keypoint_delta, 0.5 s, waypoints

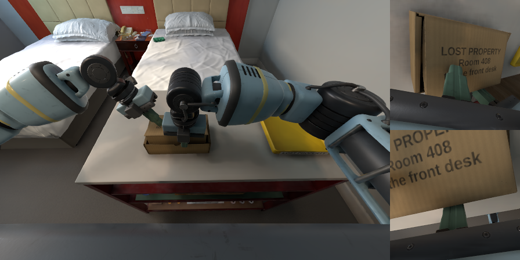R -35 372 240, -7 100 4, 100 7 -3, 0. L -124 343 308, 50 87 -1, 86 -50 -1, 0. Base. Head 0 52. Camera 1273, 0 78 62, 100 0 0

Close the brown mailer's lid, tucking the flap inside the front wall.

R561471481485498497494500497 L500526498500501500500501500 B500500500 E501500
